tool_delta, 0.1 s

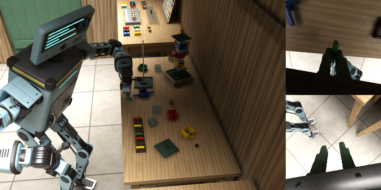R -348 993 749, 20 90 40, 89 1 -46, 27. L -112 1120 1415, 1 100 0, -4 0 -100, 11. Base. Camera 1968, -1 61 79, 100 1 0

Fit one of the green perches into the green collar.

R500500500500500500500 L478450499500499505489 B500500500
